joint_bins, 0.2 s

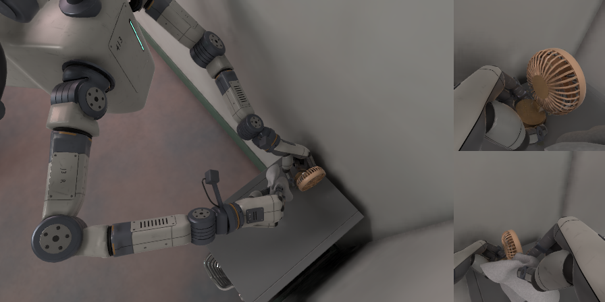R joints 18 82 -37 103 123 -13 -8, 482 -265 131, 27 61 -75, 95 -7 29, 0, tips 15 36 125, 16 55 126, 6 45 63, -10 43 56, -22 42 51. L joints 47 -10 -73 49 164 38 -48, 567 -193 15, 34 -69 -63, -92 -39 -7, 21, tips 18 -22 124, 15 -72 125, 6 -45 63, -10 -43 56, -22 -41 51. Torso joints 377. Camera 440 -467 855, -12 38 -92, 99 13 -7

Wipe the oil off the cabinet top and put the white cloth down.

128 128 128 128 128 128 128 0 128 128 128 128 128 128 128 128 128 128 128 128 128 128 128 128 128 128 128 128 128 128 17 128 128 128 128 128 128 128 128 128 128 128 128 128 128 128 128
